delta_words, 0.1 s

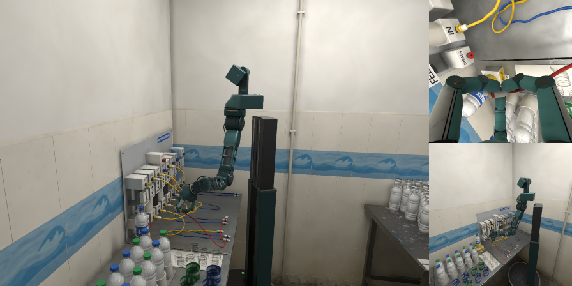R -183 649 1350, -47 88 7, 53 34 -78, 10, tips 0 -9 134, 9 5 135, -18 10 136. Base. Camera 849, 0 20 98, 100 -1 0

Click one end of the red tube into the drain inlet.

R right 14 down 41 near 16 tipaway 7 cw 3 tipright 7 close 10t500512489i481489482m527485480 B500500500
